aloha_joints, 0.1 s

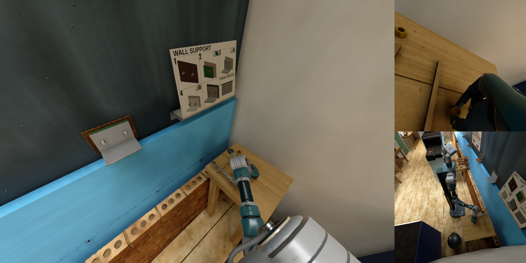R joints 0 12 33 93 -24 -86 67, 343 -526 822, 0 1 -100, -19 -98 0, 5, tips 15 32 124, 15 61 125, 6 44 69, -10 40 61, -21 40 55. Torso joints 810. Base. Head -32 40. Camera 124 -50 1542, 65 -40 -64, -53 -85 0
[0.008, 0.210, 0.580, 1.631, -0.421, -1.501, 1.164, 0.05, 0.015, 0.032, 0.124, 0.015, 0.061, 0.125, 0.006, 0.044, 0.069, -0.010, 0.040, 0.061, -0.021, 0.040, 0.055, 0.810, 0.000, 0.000, 0.000, -0.556, 0.698]

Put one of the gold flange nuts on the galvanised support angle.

[0.019, 0.222, 0.590, 1.709, -0.415, -1.582, 1.115, 0.00, 0.016, 0.046, 0.119, 0.017, 0.048, 0.121, 0.006, 0.044, 0.067, -0.010, 0.040, 0.059, -0.021, 0.040, 0.053, 0.811, 0.000, 0.000, 0.000, -0.555, 0.698]
